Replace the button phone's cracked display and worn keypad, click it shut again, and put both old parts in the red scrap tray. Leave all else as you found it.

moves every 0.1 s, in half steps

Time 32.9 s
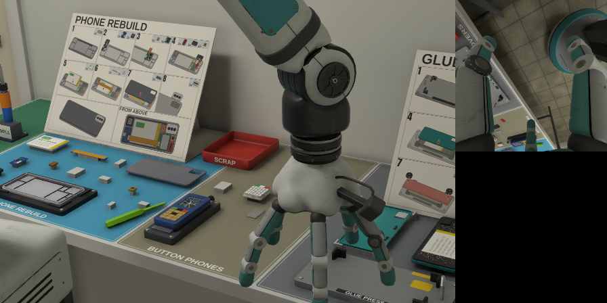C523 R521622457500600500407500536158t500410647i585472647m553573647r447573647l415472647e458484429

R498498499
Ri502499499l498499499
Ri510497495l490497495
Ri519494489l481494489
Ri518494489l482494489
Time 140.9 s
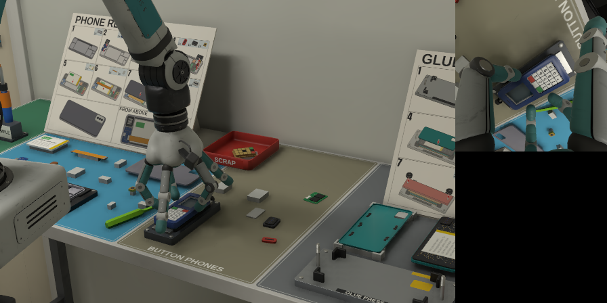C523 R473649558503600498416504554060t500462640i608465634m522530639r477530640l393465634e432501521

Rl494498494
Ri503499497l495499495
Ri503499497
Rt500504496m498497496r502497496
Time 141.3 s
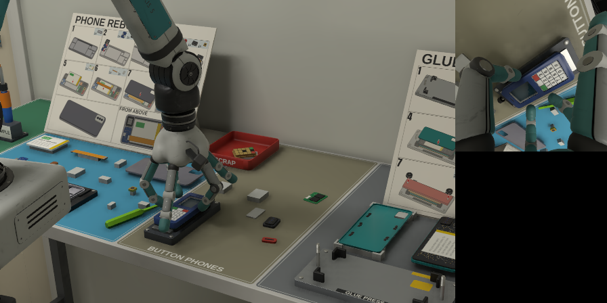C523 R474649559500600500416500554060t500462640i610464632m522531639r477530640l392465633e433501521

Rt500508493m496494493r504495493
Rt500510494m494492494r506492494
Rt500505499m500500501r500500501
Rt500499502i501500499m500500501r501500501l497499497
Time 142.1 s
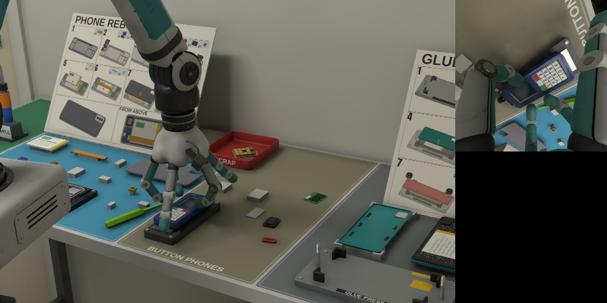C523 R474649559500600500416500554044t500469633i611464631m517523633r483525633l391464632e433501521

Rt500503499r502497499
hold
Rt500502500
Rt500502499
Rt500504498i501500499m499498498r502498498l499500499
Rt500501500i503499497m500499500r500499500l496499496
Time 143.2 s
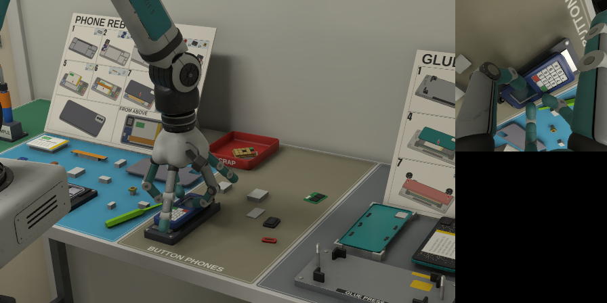C523 R474650559500600500416500554036t500474632i611464631m515521632r484521632l389464631e433502521

R500510500
R498512499
R498518499m500501501
R499524497
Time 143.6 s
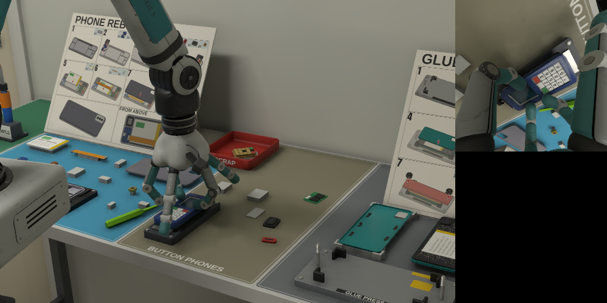C523 R474651559500600500416500554036t500474631i611464630m515520631r485521631l387463629e434502522

R499530497i501500499m500500501r501500500l501501501
R498532499t500500501i499500501l504502504
Ri498501502m500500502l505502505
R499524497i498501502l506502505
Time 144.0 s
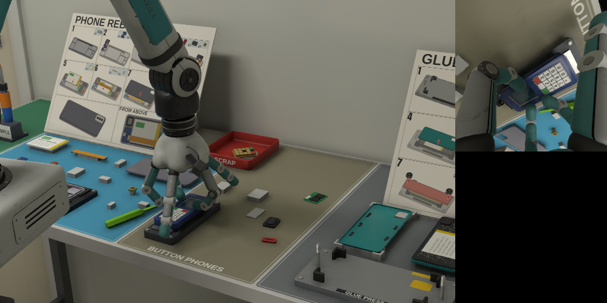C523 R474652559500600501416500554035t500474629i610464632m515520629r485520629l390465632e435503523

R499514497l503501502
R499500497
R499488497i499500501l503500502
R499482497t500499502m500501502r500501502l502500501
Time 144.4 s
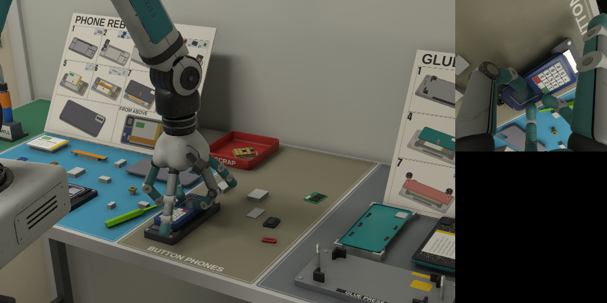C523 R474651559500600500416500554035t500474631i609465633m515520631r485521631l394466635e434502522

Rt500496505i501499499m503505504r497504504l498499499
Rt500490507i504499497m506509507r494508507l493498495
Rt500490507i504499496m507509507r493509507l493498494
Rl496499496
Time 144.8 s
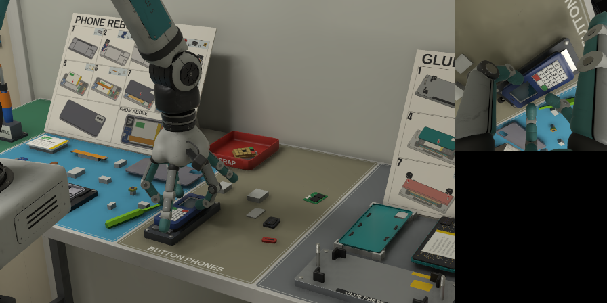C523 R474649559500600500416500554052t500466638i610464632m520528638r480527638l390464632e433501521

Ri503499497l497499497
Ri502499498l497499498
Rm500501500
Rt500499499i504499496l498499498
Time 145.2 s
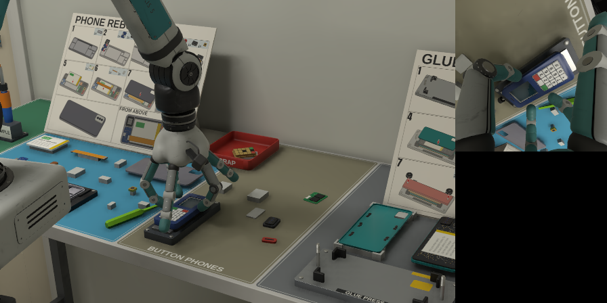C523 R474649559500600500416500554059t500463640i610464632m522530640r478530640l389464631e433501521

hold
Rt500499500
hold
hold
R498506499
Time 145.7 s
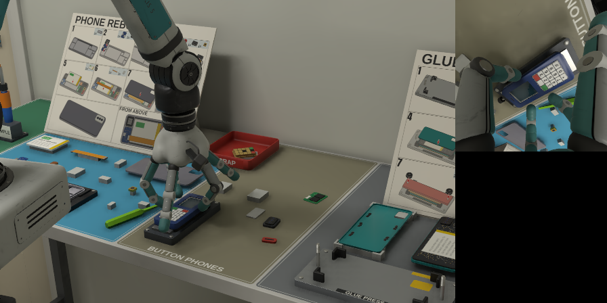C523 R474649559500600500416500554060t500462640i611464631m522531640r478530640l387463629e433501521

R497512501t500502498i502499498m499499498r501499498
R498510499t500506494m497496494r503496494
Rt500509493m495493493r505493493
Rt500507497m494492495r506492495
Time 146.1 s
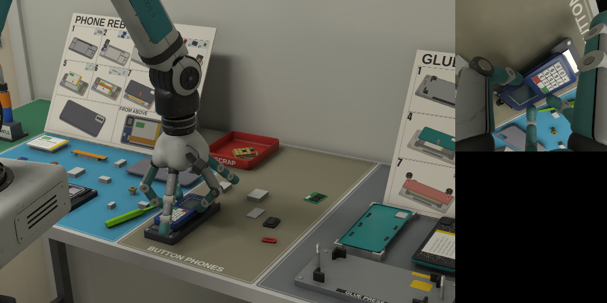C523 R474651559500600500416500554051t500467635i611464631m519527635r481527635l387463629e434502522

Rt500498503m500500501r499500500
Ri500500499m501500501r499499501l502501501
Rt500498502i499500501l503501502
R498498499t500502499m500499499r500499499l503501503
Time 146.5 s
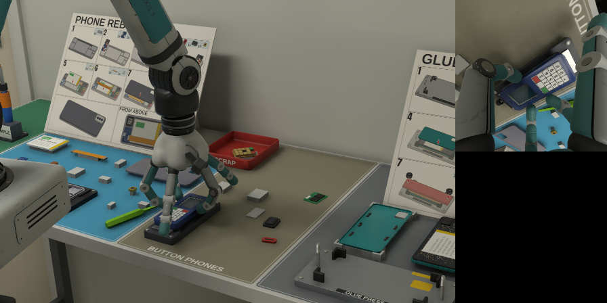C523 R474651559500600500416500554053t500464638i609465633m519527635r480527636l390464631e434502522

R498496499t500503498m500499498l503501503
Ri500500499m499498498r501498498l504501503
R501498498i499500500l502501502
Rt500501499l502501502
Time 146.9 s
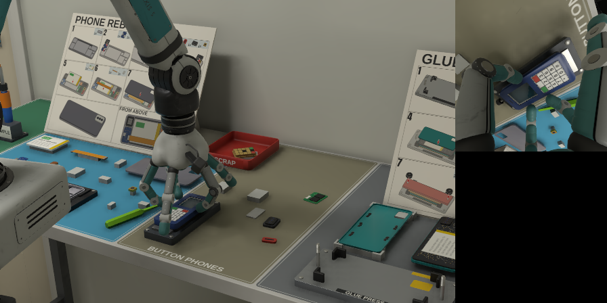C523 R474651559500600500416500554052t500465637i608465633m519527634r481527635l392465634e434502522

Ri497501502
Ri498501502m499499499r501499499l501500501
Ri500500501m500499500r500499500l499500499
Rt500500501i502499499m500500501r500500501
Rt500499501m501501501r499501501
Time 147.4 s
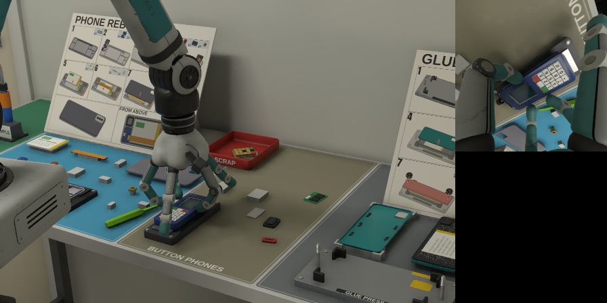C523 R474651559500600500416500554052t500465637i608465633m519527634r481527635l394466635e434502522

Rt500499502i502499498m501501502r499501502l497499498
Rt500498502m501502502r499502502
Rt500497504m502503504r498503504l498499498
Rt500498502i503499497l498499498
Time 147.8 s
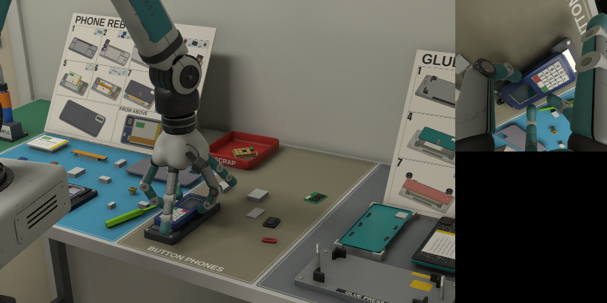C523 R474651559500600500416500554058t500462640i608464633m521530638r479530638l393465634e434502522

Ri504499496l497499497
Rt500500499r499500501l496499496
Rt500501499l496499497
Rt500500499
hold
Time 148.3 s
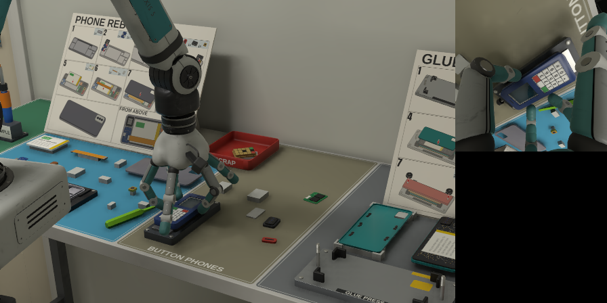C523 R474651559500600500416500554060t500462640i609464633m522531639r478531640l388464630e434502522

hold
R498480499t500497504m502503504r498503503
R498458496t500493507m504505507r496506506
R496436492t500491506m506508506r494508506l500500499
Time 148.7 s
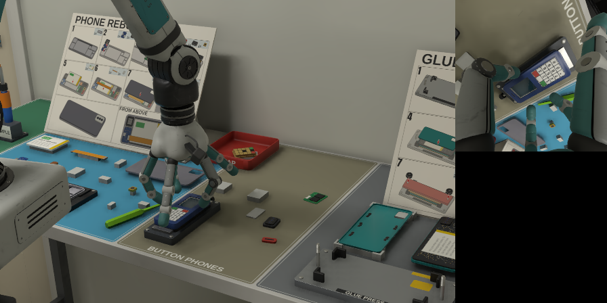C523 R474647559500600500416500554067t500459643i609464633m524534643r476533643l388464630e431500519

R492422487t500490504m507508504r494508504
R488412479t500491501m506507501r495507501
R483410471
R478416465t500497500l500500501
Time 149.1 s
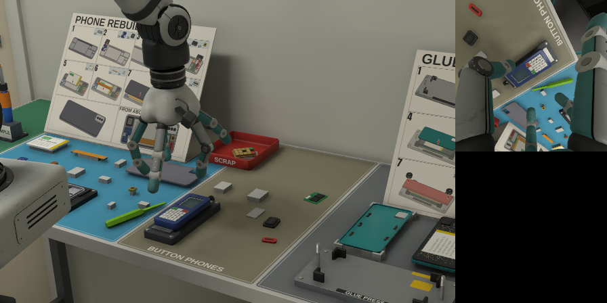C523 R470627554500600501416500554089t500447647i609464633m531542646r469542646l388464629e418493507

R476428464r499501500
R482446470l500500501
R488462479
R494480488
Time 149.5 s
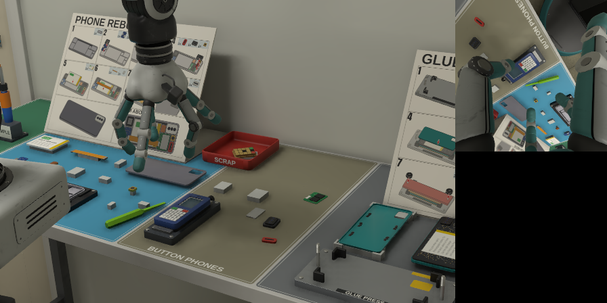C523 R467616549500600501416500554091t500447647i609464633m532543646r469543646l388464630e407490496

hold
hold
hold
hold
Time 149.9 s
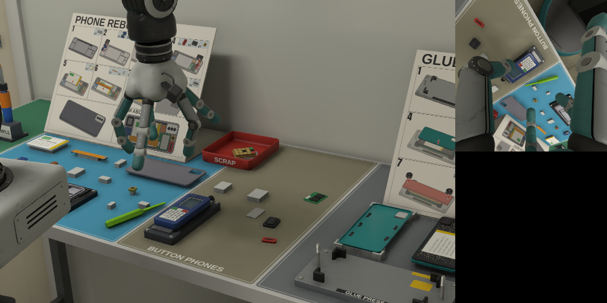C523 R467616548500600500416500554091t500447647i609464633m532543646r469543646l388464630e406490496

hold
hold
hold
hold
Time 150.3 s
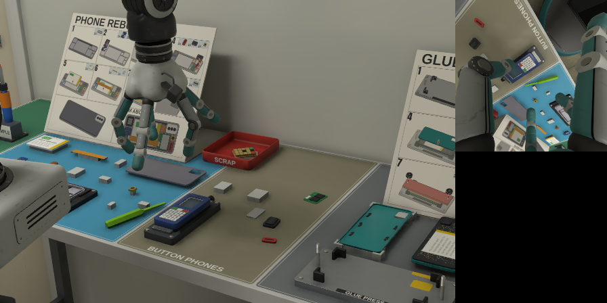C523 R467616548500600500416500554091t500447647i609464633m532543646r469543646l388464630e406490496

hold
hold
hold
hold
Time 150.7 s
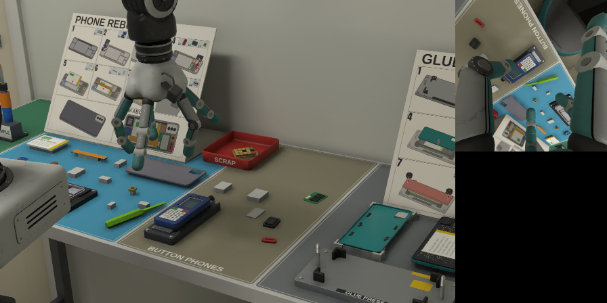C523 R467616548500600500416500554091t500447647i609464633m532543646r469543646l388464630e406490496

done
